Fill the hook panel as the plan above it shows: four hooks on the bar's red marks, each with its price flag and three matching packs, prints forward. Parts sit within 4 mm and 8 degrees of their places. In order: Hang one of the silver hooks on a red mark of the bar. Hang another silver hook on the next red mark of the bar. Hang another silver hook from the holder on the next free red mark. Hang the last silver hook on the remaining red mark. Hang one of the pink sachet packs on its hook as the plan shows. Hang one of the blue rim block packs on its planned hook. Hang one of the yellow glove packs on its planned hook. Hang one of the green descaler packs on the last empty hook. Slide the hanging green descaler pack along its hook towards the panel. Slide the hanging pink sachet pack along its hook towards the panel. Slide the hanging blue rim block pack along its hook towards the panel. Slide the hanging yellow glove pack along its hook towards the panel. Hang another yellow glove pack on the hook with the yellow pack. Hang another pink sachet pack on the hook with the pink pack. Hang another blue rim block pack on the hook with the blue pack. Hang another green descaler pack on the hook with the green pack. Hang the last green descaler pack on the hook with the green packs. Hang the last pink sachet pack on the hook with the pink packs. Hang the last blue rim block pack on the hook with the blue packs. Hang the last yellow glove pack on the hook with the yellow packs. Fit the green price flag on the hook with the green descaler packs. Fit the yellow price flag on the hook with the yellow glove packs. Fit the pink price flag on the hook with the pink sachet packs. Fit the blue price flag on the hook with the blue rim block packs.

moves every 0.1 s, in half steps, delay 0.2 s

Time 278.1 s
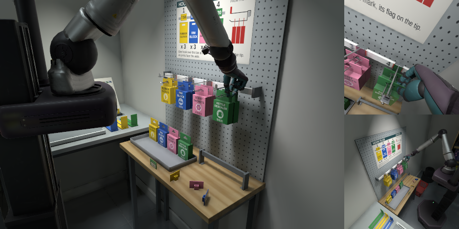C518 R563552476494596526583490556000t515540624i524552625m506552625r490543556l478542551e503446394

hold
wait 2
Rt501513495i498493497m499494497
Rt500504499i499497499m500498499
Rt500499500i500501500m500501500
Rt500497500i500503500m500503500
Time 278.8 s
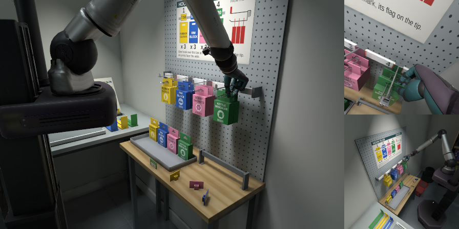C518 R564552477494596526583490556000t515540624i524552625m506553625r490543556l478542551e503447395

Rm500503500
Ri500502500
R497494497t500501500i500503500r500499501l500499501
R498478496t500501500m500501500r500499502
R497460495t500500501m500501500r500498503l500498503
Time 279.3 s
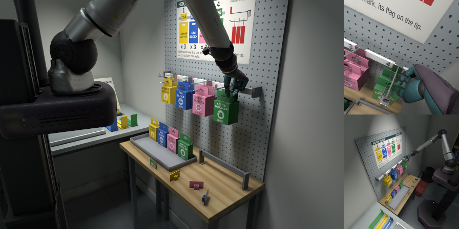C518 R564552477494596526583490556004t515537624i524555625m506556625r490543556l478542551e503447395

R492448485t500499500i500501500r500498506l501497503
R481450473501500499500t500498500r500500504l501498504
R465478452503500497500m500501500r500499503l501498503
R448514435503500494500r500500502l500500502
R437558430503502494500r500500502l500500502
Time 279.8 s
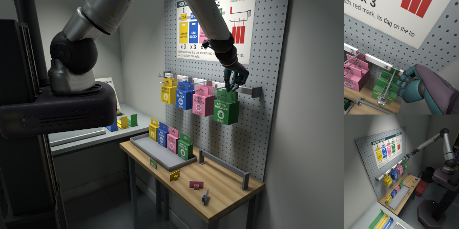C518 R562544473495596526583489555006t515536624i524557625m506557625r490541562l479539556e498443389

R431590433503502494500r500500502
R429612450r500500502l501500502
R427622467501500496500r500500502
R429624493501500496500r500500502
R427622518501500493500
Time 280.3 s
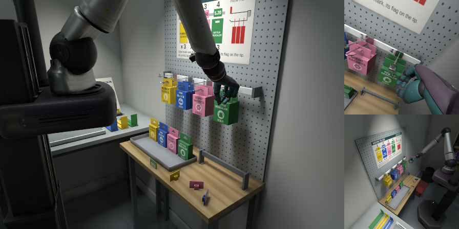C518 R549561462498596528583485554007t515536624i524557625m506558625r490541565l479538559e499443391

R429616546
R430608569500502494500
R433598587500502494500
R433590599500502494500e534586627
R436584607503502494500e522588625
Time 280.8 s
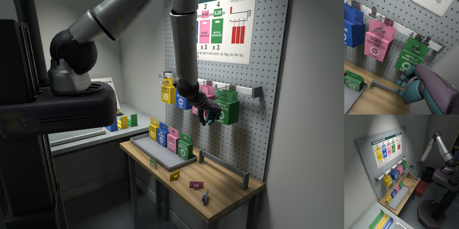C518 R536583471502596529582482554007t515536624i524557625m506558625r490541566l479538559e510456412

R440580612e511590623
R445578615503502494500e500590623
R451576617
R462572614501500493500
R475566606
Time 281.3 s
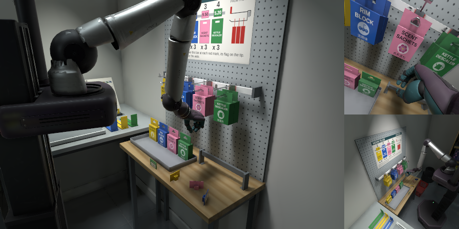C518 R525600493505595530582479553007t515536624i524557625m506558625r490541566l479538559e512474436

R495552587501500496500
R511538566
R513520539
hold
R504502504
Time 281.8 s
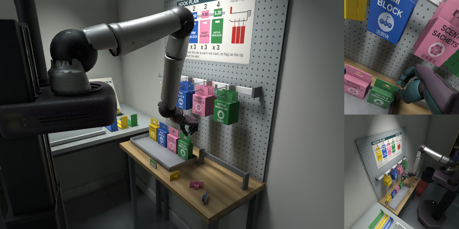C518 R523610510507595531582477553007t515536624i524557625m506558625r490541566l479538559e509485448

hold
hold
hold
R499504499499500501500t500496500i500505500m500504500
R499510499496500504500
R499516499495498509500
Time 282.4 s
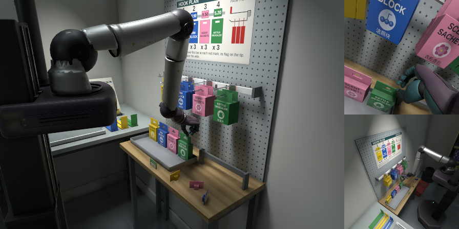C518 R524611511507595531582477553008t515535624i524558625m506558625r490541566l479538559e509486449

R499518499493498510500
R501516499493498510500
R501516499492498509500
R501516499492498509500
R500514500495498509500
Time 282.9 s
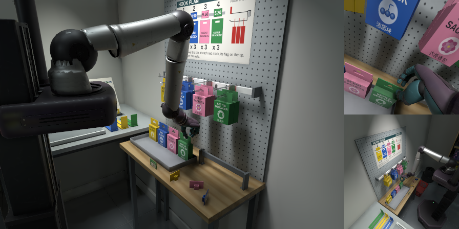C518 R524614511501596526582484555015t515532624i524562625m506562625r490541566l479538559e509487450

R499510499496498507500
hold
hold
hold
hold
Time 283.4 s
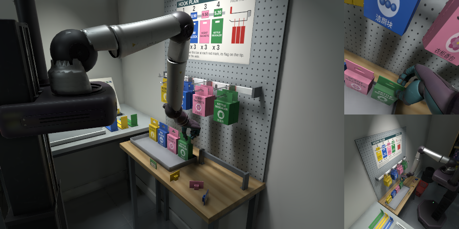C518 R524616511497597524582489556015t515532624i524562625m506562625r490541566l479538559e509488450

R500498497t500504500i500495500m500496500
hold
Ri500495500m500496500
Rt500503500i500495500m500496500
Rt500503500i500495500m500496500
Ri500495500m500496500
Rt500503500i500495499m500496500
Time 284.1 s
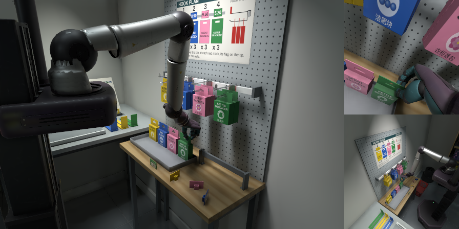C518 R524617511497597523582489556005t515537624i524556626m506556625r490541566l479538559e509488450

Rt500503500m500496500
Rt501503499i499498499m500499499
Rt501511496i498495498m500497497r500500498l500501499
Rt502518493i497492497m499494496r500500497l500500497
Rt502518492i497491496m499492496l501500497
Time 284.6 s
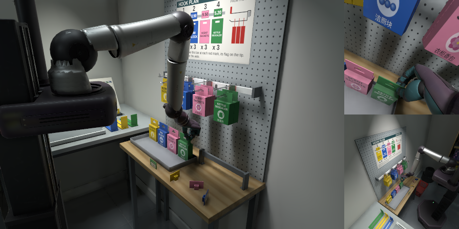C518 R524616511497597523582489556000t515539624i524552625m506553625r490541566l479539559e509488450

Ri498490496r500500497l501500497
Rt502517493i498490496r500500497l501501497
hold
R500494497r500500497l500500498
R497484495l500500498
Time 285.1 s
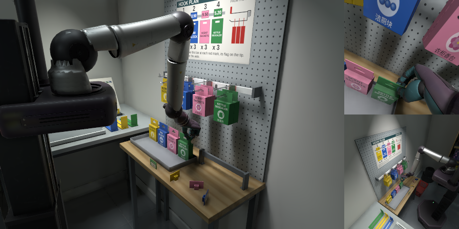C518 R524617511497597523582489556000t515540623i524551625m506553624r490541561l479540554e509488450

R492470488r500501497
R485458478
R479452470
R475450462r499501498l500501499
R475448453
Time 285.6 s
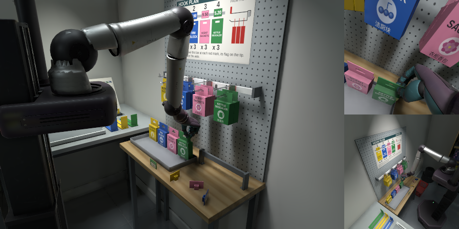C518 R523611509497597523582489556000t515540623i524551625m506553624r491541558l479540552e509483448

R477438442
R482424427501500501500
R492410413r500501499l500501500
R505400402
R520396394501500501500
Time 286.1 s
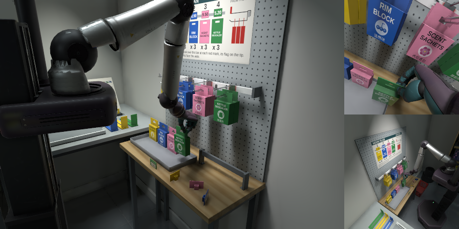C518 R519599498497597524582489556000t515540623i524551625m506553624r490542556l479541551e508469440

R529396392503500503500
R538396392
R545396393
R554396395501500501500
R558396399
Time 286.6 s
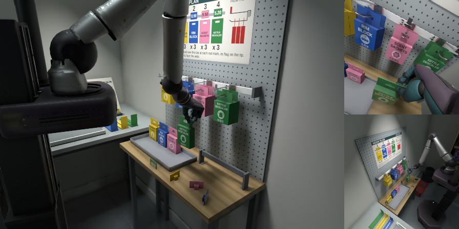C518 R525578477496597525582489555000t515540623i524551625m506553624r490543556l478541551e504450416

R564396410503500503500
R570396428
R574406456
R572420489
R565442515
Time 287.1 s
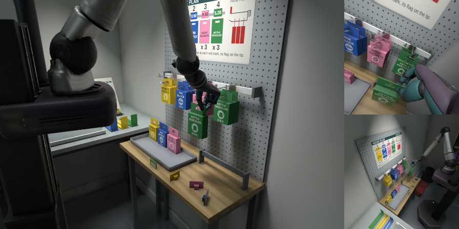C518 R538558462495596527583489555000t514540623i524551625m506553624r490543556l478541551e494438390

R558460531501500501500
R544476529
R525486520
hold
hold
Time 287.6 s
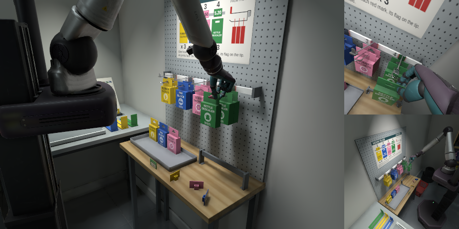C518 R549550466494596527583490555000t514540623i524551625m506553624r490543556l478541551e494439387

R500498500
hold
hold
R507502504500504500500
R516502509500508500500
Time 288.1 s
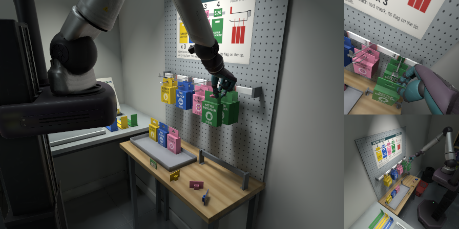C518 R549550466494596527583489555000t514540623i524551625m506553624r490543556l478541551e494439387

R524502516500508500500
R525502520
R528502520
R527504518
R521504513
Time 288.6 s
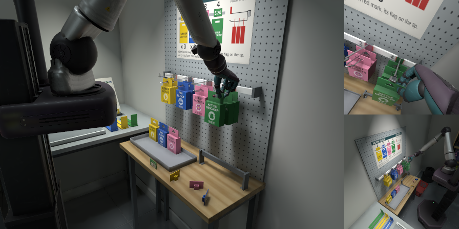C518 R553551469495596527585490552000t514540623i524551625m506553624r490543556l478541551e495440391

R513506509
R506504505
hold
hold
hold
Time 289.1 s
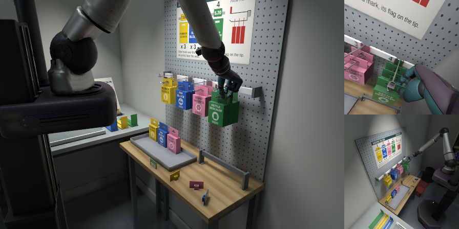C518 R557552471495596527585490552000t514540623i524551625m506553624r490543556l478541551e498442394

Rt502513495i498493497m500494497
Rt501504499i499498499m500498499
Rt500499500i500501500m500501500
Rt500497500i500503500m500503500
hold
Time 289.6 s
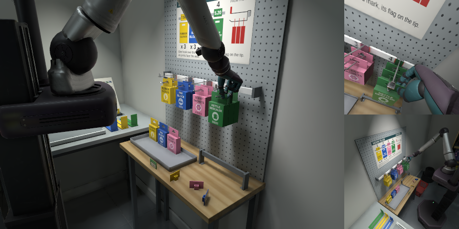C518 R557552472495596527585490552000t515539624i524552625m506553625r490543556l478541551e498442394

hold
R499496499t500501500i500503500m500501500r500499502l500499502
R498480496t500500501i500503500m500502500r500498504l500499503
R500462494m500502501r500499503
R495448485i500502500r500499506l501499505
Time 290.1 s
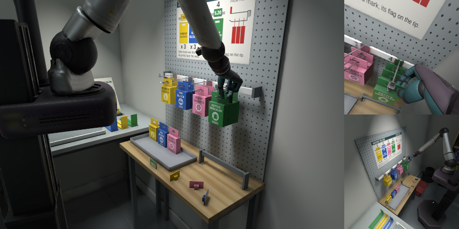C518 R557552472495596527585490552003t514537624i524555625m506556624r490542557l478541552e498442394

R487446475
R466456457t501499500r500499505l501499504
R442474445r500500502l500500502
R415500448499498499500r500500502l500500502
R395526465
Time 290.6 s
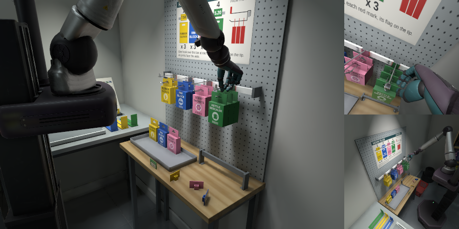C518 R554543467495596527585489552006t515536624i524558625m506558625r490540564l479539558e493438389

R389552498
R394568529
R407578556499498499500
R421584574
R432588584499498499500e544538631
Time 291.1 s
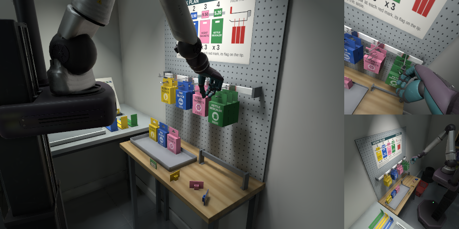C518 R533552466495596527584489553007t515536624i524558625m506558625r490541566l478539559e486433396

R440590591e547552631
R446590594499498499500e545562629
R449590596e538568631
R450590598497498497500e530574631
R452590599
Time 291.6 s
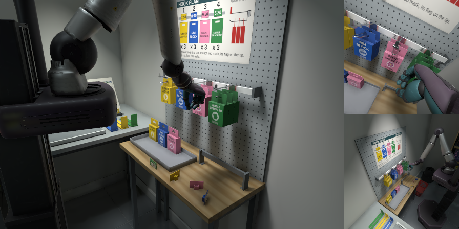C518 R523568482495596526583489554007t515536624i524558625m506558625r490541566l478539559e494440416

R453590600
R454592599
R456590600499500499500
R456590600
R460588601499498499500
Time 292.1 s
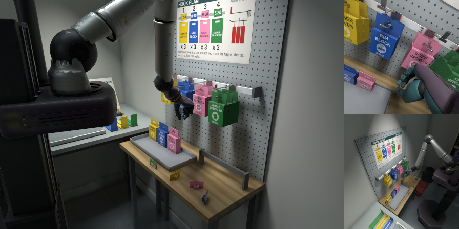C518 R514586502496597525583489555007t515536624i524558625m506558625r490541566l478539559e498455441

R463588601
R476580596499498499500
R488572588
R505554572
R516540554
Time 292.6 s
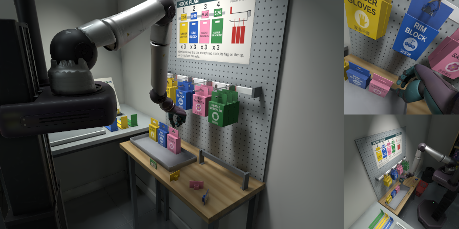C518 R507605524496597523582490556007t515536624i524558625m506558625r490541566l478539559e493476463

R516522533
R511510515
R504500504501500499500
hold
hold
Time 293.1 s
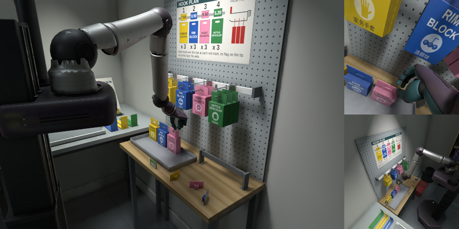C518 R509611532496597524582490556007t515536624i524558625m506558625r490541566l478539559e491483467

hold
R497512497503500494500t500496500i500504500m500505500
R496522496507502490500
R496526496504500493500m500504500
R497522497501500499500
R499518499496498504500
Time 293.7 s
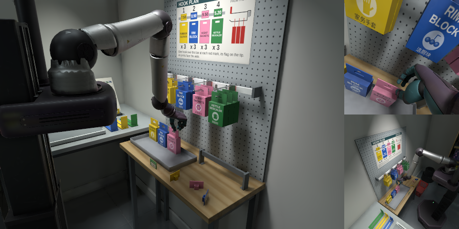C518 R509613532500597525582485555015t515532624i524561625m506562625r490541566l478539559e491486468

R501516499495498506500
hold
hold
hold
hold
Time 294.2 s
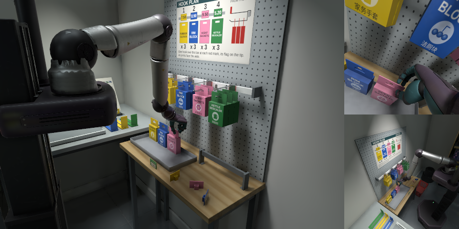C518 R509616532497597523582489557015t515532624i524562625m506562625r490541566l478539559e491488469

Rt500505500i500496500m500495500
hold
Rt500505500i500496500m500495500
Rt500505500i500495500m500494500
Rt500505500m500495500
Rt500505500i500495500m500494500
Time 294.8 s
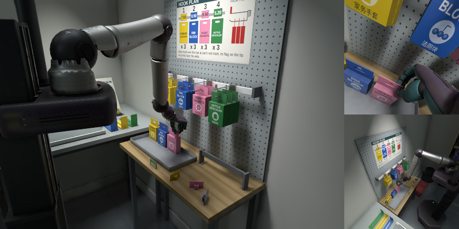C518 R509616532497597523582489557005t515537625i524557625m506556626r490541566l478539559e491488469

Rt499500500i500495500m500499500
Rt500508497i499497499m500496498l500500499
Rt501516493i498495497m499493495r500500497l500500497
R497496497t502522491i497493496m499491494l501500497
R498492496m499491495r500500497
